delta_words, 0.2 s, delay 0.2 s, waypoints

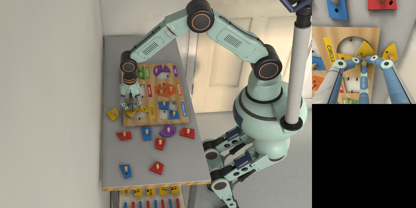R -103 1147 1247, 0 100 1, -92 0 40, 9, tips 0 -12 147, 11 6 146, -11 6 147. Base. Camera 1952, 1 67 74, 100 -1 0

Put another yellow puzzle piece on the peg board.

R right 1 down 6 away 1 tipaway 0 close 9t500505498i493496496m507496496 B500500500
